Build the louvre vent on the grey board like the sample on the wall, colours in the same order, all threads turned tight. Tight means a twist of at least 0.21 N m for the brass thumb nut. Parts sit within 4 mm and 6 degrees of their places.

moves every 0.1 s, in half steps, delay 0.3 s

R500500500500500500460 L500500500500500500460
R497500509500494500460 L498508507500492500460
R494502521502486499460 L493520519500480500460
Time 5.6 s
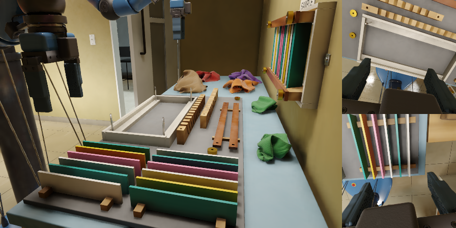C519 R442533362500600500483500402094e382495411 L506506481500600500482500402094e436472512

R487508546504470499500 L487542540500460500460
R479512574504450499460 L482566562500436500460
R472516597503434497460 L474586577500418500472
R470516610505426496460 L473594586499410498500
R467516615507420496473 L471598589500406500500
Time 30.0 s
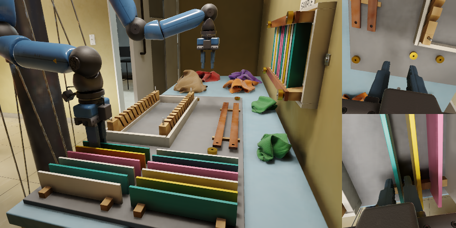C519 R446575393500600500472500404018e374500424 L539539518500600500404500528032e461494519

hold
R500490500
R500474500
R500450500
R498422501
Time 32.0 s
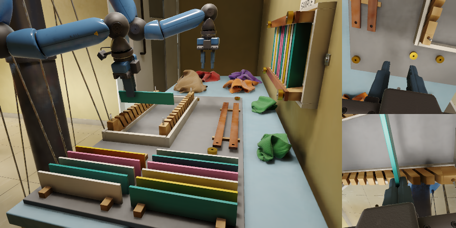C519 R463551448508596526473527408005e380501413 L539539518500600500404500528032e461494519

R534504607515500495500
R534504607518500496500
R534504607518500496500
R533506606515502495500
R532510602514502496500
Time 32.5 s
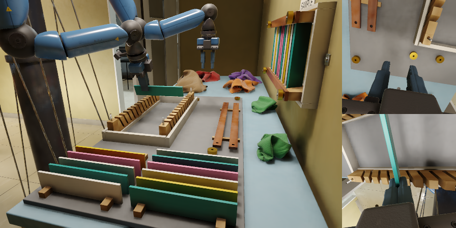C519 R472552477512591540475541412005e394502416 L539539518500600500404500528032e461494519

R525514583511500495500
R515520555507500497500
R508518529
R502508510502500499500
hold
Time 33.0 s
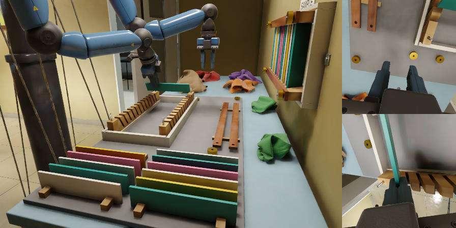C519 R480555503515585550476552418005e407501425 L539539518500600500404500528032e461494519

hold
hold
R503510507
R506522515
R510536522
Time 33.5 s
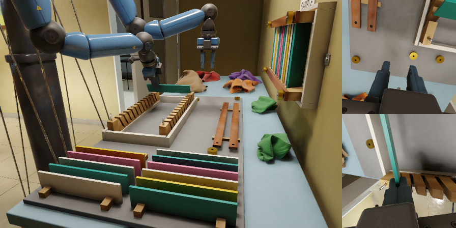C519 R481557505515585551476553419005e408500427 L539539518500600500404500528032e461494519

R509544525
R506538524
R504528518
R503520512
R501516508500498500513
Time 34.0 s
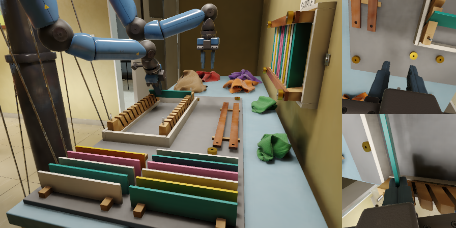C519 R483566510515585551476553419005e412499431 L539539518500600500404500528032e461494519

R501508506
R499502503500500500500
R500500500
hold
hold
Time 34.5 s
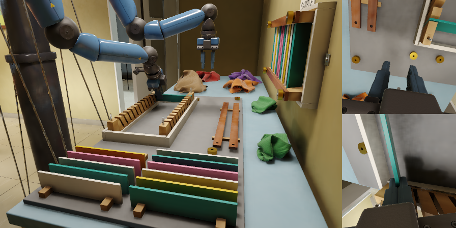C519 R483570513514585551477553419005e416497434 L539539518500600500404500528032e461494519

R499496498
R496484491502500499500
R493468479
R489444465502500499500
R487424451
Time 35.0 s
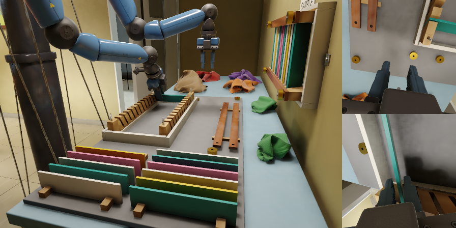C519 R483569513515585551477553419018e416497434 L539539518500600500404500528032e461494519

R486420434
R489430420496500502500
R496458406493500503500
R504486395489500505500
R508504389487500506500
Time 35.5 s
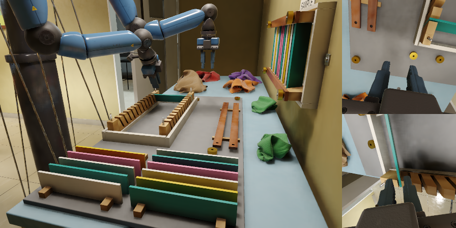C519 R480552499515584552477554419018e406501425 L539539518500600500404500528032e461494519

R512512388486500504500
R511516386486500504500
R509516387486500504500
R509518387486500504500
R511518386486500504500
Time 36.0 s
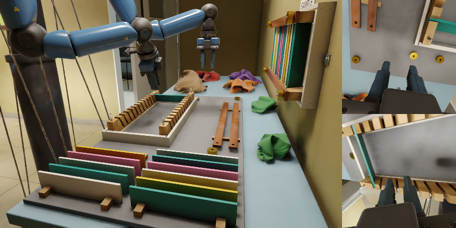C519 R482550470512589543475545414018e400502418 L539539518500600500404500528032e461494519

R511516386486500504500
R511516386486500504500
R511516386485500505500
R511516386485500505500
R511516386486500502500
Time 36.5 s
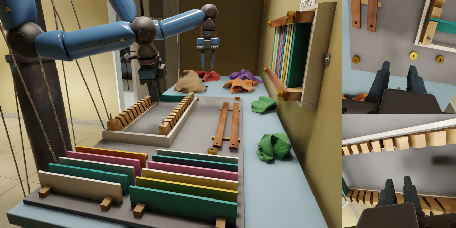C519 R484554439509594533474534410018e399502416 L539539518500600500404500528032e461494519

R511514386486500502500
R511514386485500505500
R510514384485500505500
R510516384486500504500
R511516386486500504500
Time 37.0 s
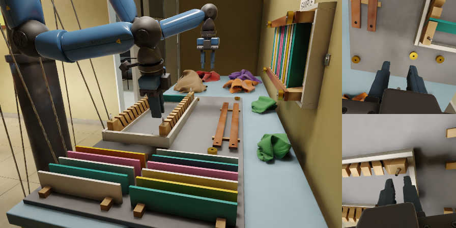C519 R487558408506598521473522406018e405501414 L539539518500600500404500528032e461494519

R511514386486500504500
R509514385486500504500
R509512387485500505500
R511512395486500504500
R509508420490500502500
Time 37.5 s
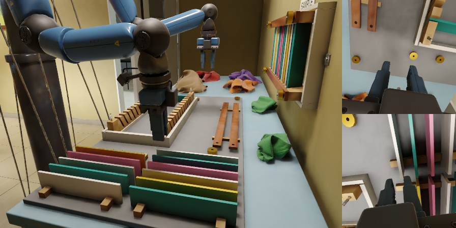C519 R490562377502600509472510404018e415499406 L539539518500600500404500528032e461494519

R504506448492500501500
R502502475
hold
hold
R500500500
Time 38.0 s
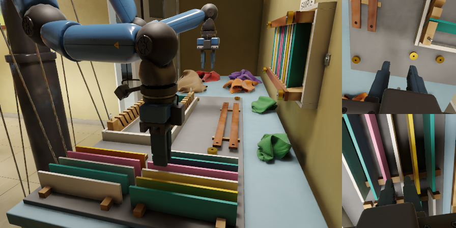C519 R492565355500600500472500404018e424495397 L539539518500600500404500528032e461494519

R499502498
R499510498
R498520501
R498532501
R500538500502502499500
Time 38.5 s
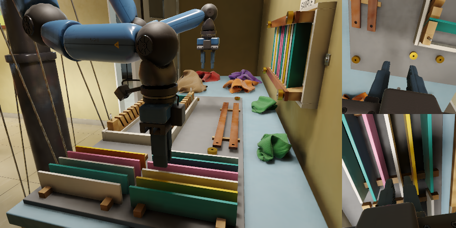C519 R492565355500600500472500404018e425494397 L539539518500600500404500528032e461494519

R500532500
R500522500
R500512500
hold
hold
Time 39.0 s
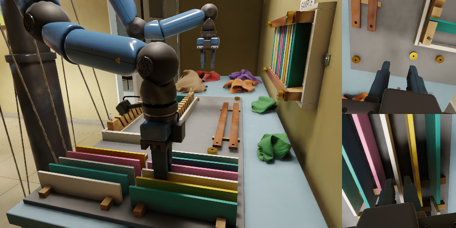C519 R492573355500600501472501404018e426493395 L539539518500600500404500528032e461494519

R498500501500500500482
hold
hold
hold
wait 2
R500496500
